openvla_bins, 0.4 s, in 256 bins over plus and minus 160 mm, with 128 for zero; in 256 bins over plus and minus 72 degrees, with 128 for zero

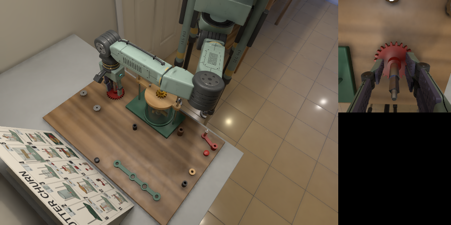R -231 -101 951, -11 54 84, -80 -55 24, 39. Base. Camera 807, 11 -54 -84

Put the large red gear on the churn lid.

127 128 128 128 128 128 29 128 128 128
